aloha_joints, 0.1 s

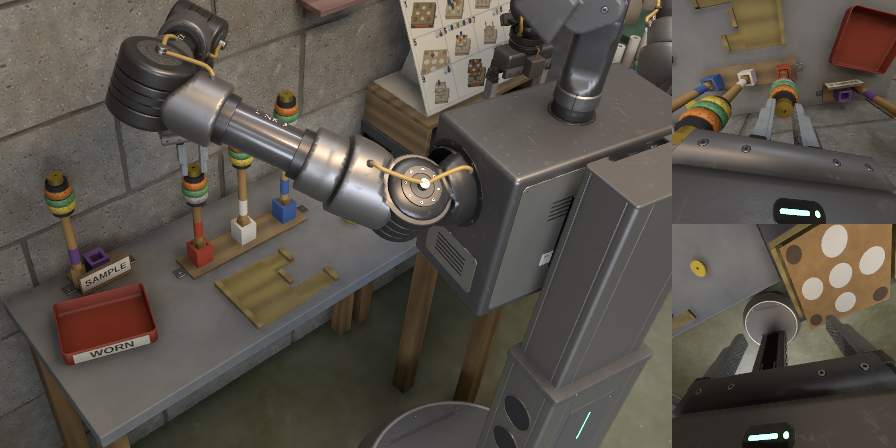R joints 143 26 -126 140 -50 25 -162, 357 -199 1045, 0 0 -100, 0 -100 0, 110. L joints 122 50 -126 102 -76 17 128, 505 419 976, 1 1 -100, 16 99 1, 24. Torso joints 692. Base. Camera -554 767 1850, 62 -39 -68, -49 -87 6
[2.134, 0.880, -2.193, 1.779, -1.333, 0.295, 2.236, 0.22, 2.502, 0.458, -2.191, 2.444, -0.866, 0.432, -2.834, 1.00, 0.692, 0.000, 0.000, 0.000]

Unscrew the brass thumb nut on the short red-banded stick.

[2.112, 0.888, -2.157, 1.770, -1.358, 0.292, 2.736, 0.00, 2.501, 0.458, -2.191, 2.444, -0.866, 0.431, -2.834, 1.00, 0.693, 0.000, 0.000, 0.000]
